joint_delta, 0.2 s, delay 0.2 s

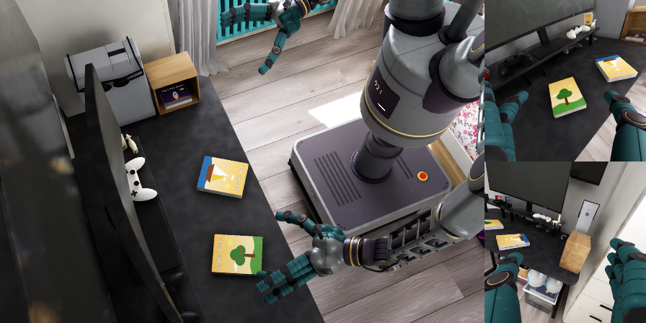R joints 60 57 -6 133 108 85 -134, 521 -384 228, 96 22 -16, 26 -93 27, 202, tips 0 -119 232, 37 116 235, 0 116 235, -37 116 235. L joints 39 55 -4 106 -80 -50 81, 728 339 160, 73 -52 -45, -64 -74 -18, 185, tips 0 110 233, 37 -163 208, 0 -104 236, -37 -163 208. Torso joints 222. Camera 1003 684 1602, -18 -41 -90, -92 39 2

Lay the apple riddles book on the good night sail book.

R500500500500499500500500 L427535518488718642487485t500490502i500504503m500513502r500504503
